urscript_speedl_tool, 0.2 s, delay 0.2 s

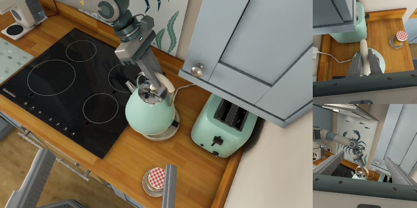R -35 234 51, 12 7 99, 99 -6 -12, 128. L 53 525 398, 52 81 -26, -44 -1 -90, 21. Camera 811, 7 86 51, 100 -8 0

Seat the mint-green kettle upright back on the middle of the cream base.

speedl(in_tool([0.000, 0.000, 0.000, 0.00, 0.00, 0.00]), a=5) # right
rq_move(0) # right
speedl(in_tool([-0.004, -0.007, 0.055, -0.03, -0.03, 0.05]), a=5) # left
rq_move(255) # left
